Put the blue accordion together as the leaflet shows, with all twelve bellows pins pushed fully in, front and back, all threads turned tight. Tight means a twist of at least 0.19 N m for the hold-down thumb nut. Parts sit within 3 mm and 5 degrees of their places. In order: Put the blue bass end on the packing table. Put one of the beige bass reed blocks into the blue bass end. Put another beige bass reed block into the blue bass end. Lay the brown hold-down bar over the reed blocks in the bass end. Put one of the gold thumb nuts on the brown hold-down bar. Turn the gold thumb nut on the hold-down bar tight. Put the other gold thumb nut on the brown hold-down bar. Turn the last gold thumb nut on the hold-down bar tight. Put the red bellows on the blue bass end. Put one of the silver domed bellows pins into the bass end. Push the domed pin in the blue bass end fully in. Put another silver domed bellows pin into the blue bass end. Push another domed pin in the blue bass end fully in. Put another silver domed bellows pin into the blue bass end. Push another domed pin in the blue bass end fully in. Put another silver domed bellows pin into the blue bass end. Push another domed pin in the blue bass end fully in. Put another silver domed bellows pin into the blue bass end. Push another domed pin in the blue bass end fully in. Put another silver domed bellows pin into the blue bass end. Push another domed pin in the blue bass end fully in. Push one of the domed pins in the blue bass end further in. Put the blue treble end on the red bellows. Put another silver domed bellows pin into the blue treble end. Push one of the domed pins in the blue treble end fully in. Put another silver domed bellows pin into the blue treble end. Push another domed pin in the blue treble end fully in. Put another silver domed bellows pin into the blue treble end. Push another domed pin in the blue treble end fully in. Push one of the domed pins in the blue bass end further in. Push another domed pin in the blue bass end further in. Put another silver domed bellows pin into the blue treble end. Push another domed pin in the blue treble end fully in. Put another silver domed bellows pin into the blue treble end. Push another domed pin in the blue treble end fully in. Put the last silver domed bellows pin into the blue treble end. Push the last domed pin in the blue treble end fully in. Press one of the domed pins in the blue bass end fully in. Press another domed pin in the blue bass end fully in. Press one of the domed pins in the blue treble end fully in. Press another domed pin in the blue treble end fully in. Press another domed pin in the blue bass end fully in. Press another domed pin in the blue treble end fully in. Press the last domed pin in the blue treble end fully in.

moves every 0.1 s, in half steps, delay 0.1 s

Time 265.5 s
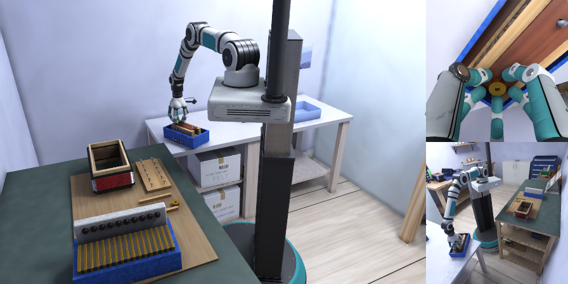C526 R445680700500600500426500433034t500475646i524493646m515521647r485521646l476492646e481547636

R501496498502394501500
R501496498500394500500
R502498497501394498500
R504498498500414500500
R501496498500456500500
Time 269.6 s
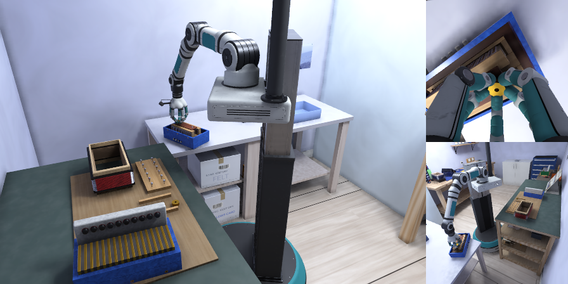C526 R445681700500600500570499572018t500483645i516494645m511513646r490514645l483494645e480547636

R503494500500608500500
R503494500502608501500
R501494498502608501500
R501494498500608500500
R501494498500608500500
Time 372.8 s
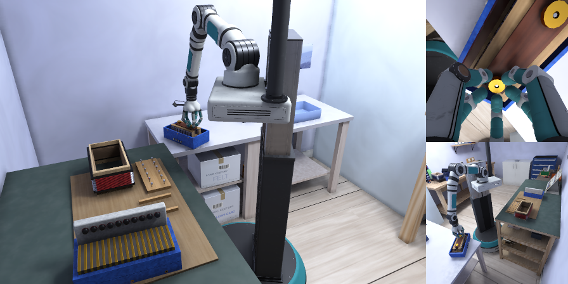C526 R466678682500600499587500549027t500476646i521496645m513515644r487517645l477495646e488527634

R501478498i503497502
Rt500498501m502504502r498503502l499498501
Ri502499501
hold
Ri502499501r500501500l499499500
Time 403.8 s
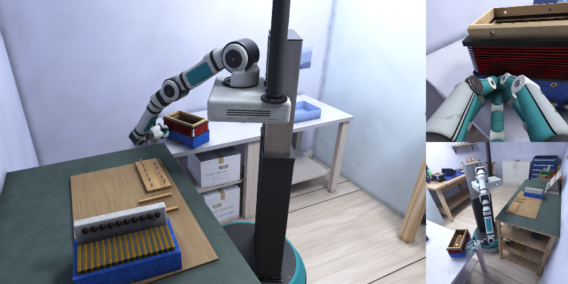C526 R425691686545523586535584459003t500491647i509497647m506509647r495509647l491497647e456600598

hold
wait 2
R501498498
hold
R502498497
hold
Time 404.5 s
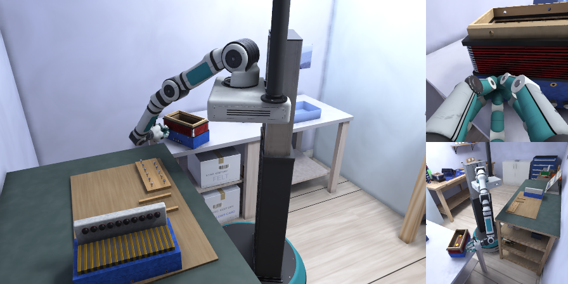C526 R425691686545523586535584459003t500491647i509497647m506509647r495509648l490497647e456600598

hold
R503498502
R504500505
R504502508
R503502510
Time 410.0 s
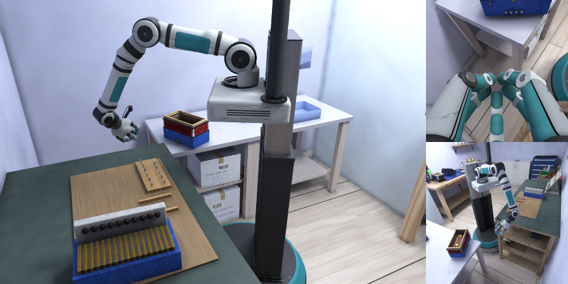C526 R395662609524570567510567426015t500484647i515495646m509513647r490513647l484495647e437536566

R525446361475504514500
R532448361476506513500
R541452362476506513500
R547454364476506513500
R552456365476506513500
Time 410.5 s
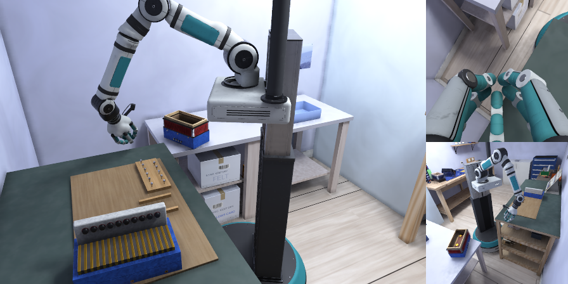C526 R404648568514586549499550413015t500484647i515495646m509513647r490513647l484495647e450509546

R556458366476508513500
R562460368476508510500
R565462370476508510500
R570466371473510510500
R573468370473512510500
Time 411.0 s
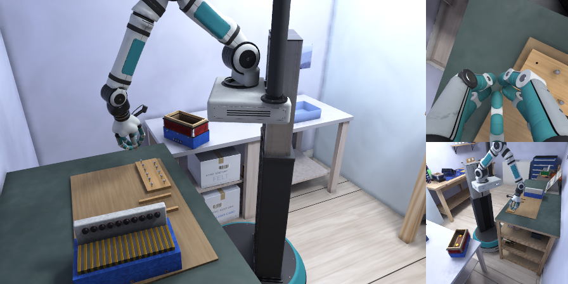C526 R418639535507594532490533406015t500484647i515495646m509513647r490513647l484495647e464496536

R573468370473512508500
R573470373473512508500
R574472376473512508500
R572474382474512506500
R557478406479510502500
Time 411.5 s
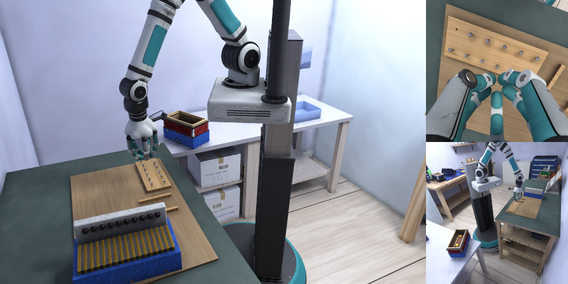C526 R437632500501600510478510403015t500484647i515495646m509513647r490513647l484495647e481486529

R541484436483508500500
R519492467
R507496490
hold
hold
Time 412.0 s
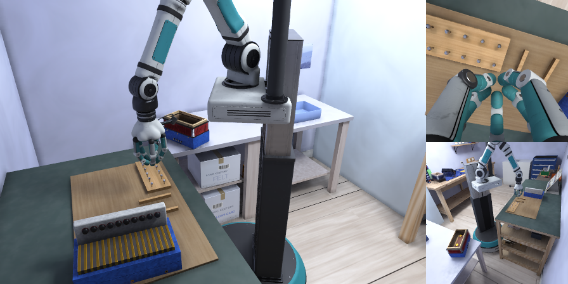C526 R444629488500600501473501404015t500484647i515495646m509513647r490513647l484495647e487483527

hold
hold
hold
R500500503
hold
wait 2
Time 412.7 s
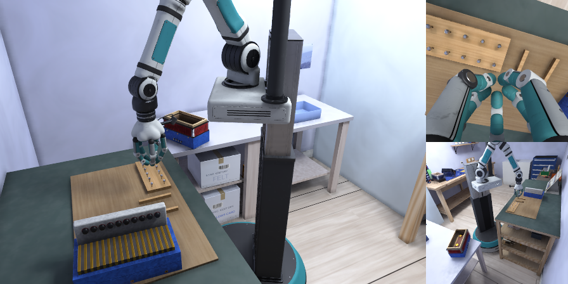C526 R443629488500600500473500404015t500484647i515495646m509513647r490513647l484495647e487483527

B502497500
B507488500
B515475500
B523463500
B528455500
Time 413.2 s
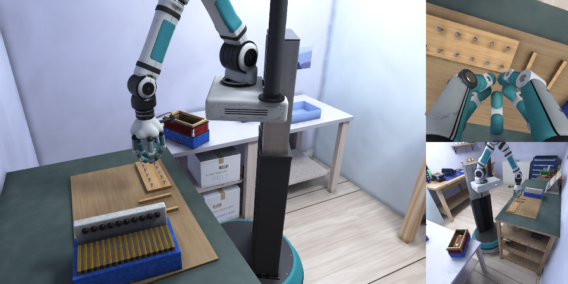C526 R439629498500600501473501404015t500484647i515495646m509513647r490513647l484495647e483483537

B531450500
B531449500
B529452500
B524460499
B519470500
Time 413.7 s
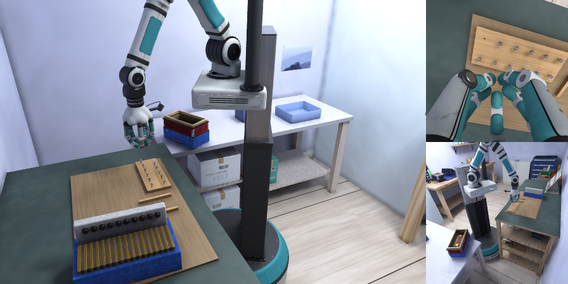C526 R427629523501600500473500404015t500484647i515495646m509513647r490513647l484495647e472483559

B511482500
hold
hold
hold
hold
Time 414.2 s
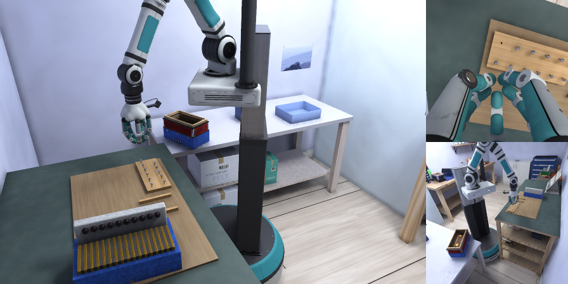C526 R424629529500600501473501404015t500484647i515495646m509513647r490513647l484495647e468483568

hold
hold
hold
hold
hold
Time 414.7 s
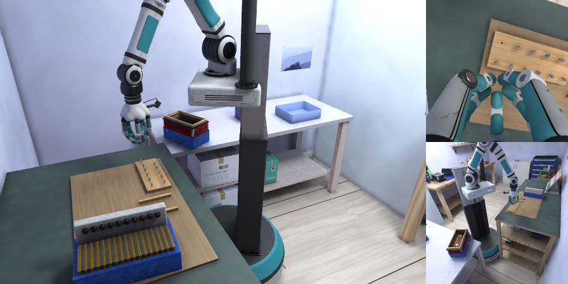C526 R424629530500600500473500404015t500484647i515495646m509513647r490513647l484495647e468483568

R502506501e498508499
R500520503e498524499
R500538503e498538499
R502548501e498546496
R502548501e496548495
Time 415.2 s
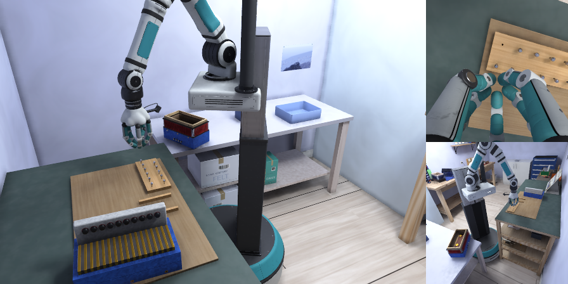C526 R424636530500600500473500404015t500484647i515495646m509513647r490513647l484495647e467488568

R503542502e500544497
R503530502e505538503
Re507522505
R502500501
hold
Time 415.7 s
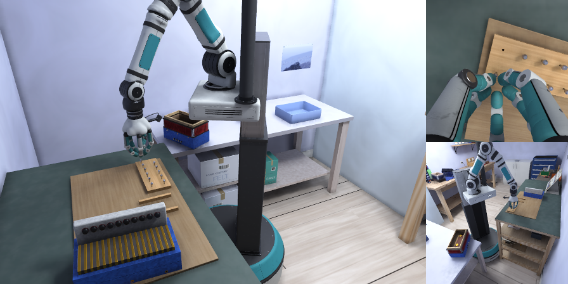C526 R424643530500600500473500404015t500484647i515495646m509513647r490513647l484495647e468497568

hold
hold
R500514503
R501530506
R499534504
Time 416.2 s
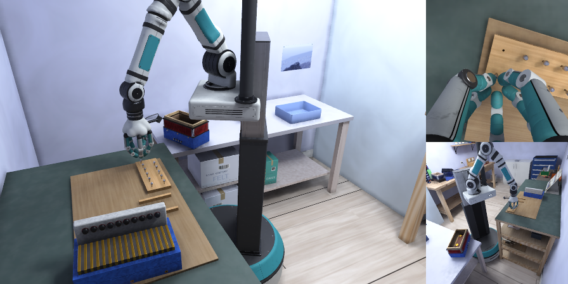C526 R424647530500600500473501404015t500484647i515495646m509513647r490513647l484495647e466499567

R500530503
R502520501
R503510502
hold
hold
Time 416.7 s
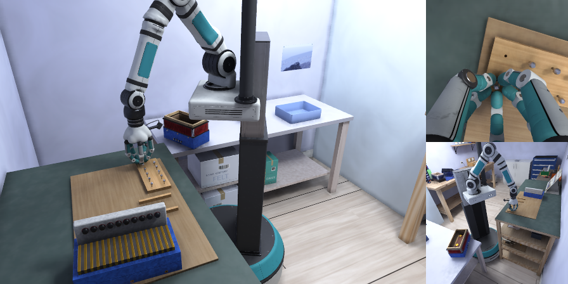C526 R424652530500600500473500404015t500484647i515495646m509513647r490513647l484495647e463502564

hold
Rt500504500i497501500m497496500r502497500l504501500
Rt500506500i496502500m497495500r503496500l505502500
Ri495502500m496495499r504496500l505502500
Rt500506500i495502500m496494499r504495500l506502500
Rt500506499i495502499m495494501r504495499l506502499
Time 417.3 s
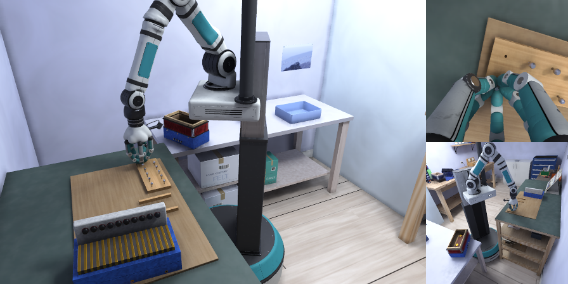C526 R424652530500600500473500404007t500489647i512496647m507509648r493510647l488496647e463502564

Rt500501499i494502500m498496501r501498499l506502501
Ri492502501m499498497l501500498
Rt500504498i492502501m496494497r503496498l505501498
Rt500509496i492502493m492490494r507491495l511504492
Rt500513494i485505487m489485492r510487492l517506490
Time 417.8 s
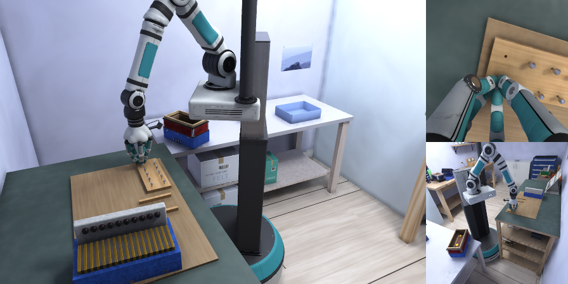C526 R424652530500600500473500404004t500490648i509497651m505508650r494509648l490497648e463502564

Rt500513493i485505486m489484490r510486490l517506489
Rt500510495i488504490m490487491r508488492l514504491
hold
hold
R502488501
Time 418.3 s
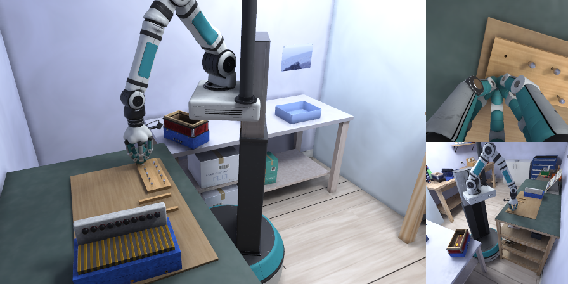C526 R424652530500600500473500404003t500491648i509497647m505508650r494508648l491497648e463502564

R500474500
R499456502
R501444506t500511494i488505493m490486490r509487491l515505491
R496442517504500498500i488505492m489486490
R489450536511500495500r509487490
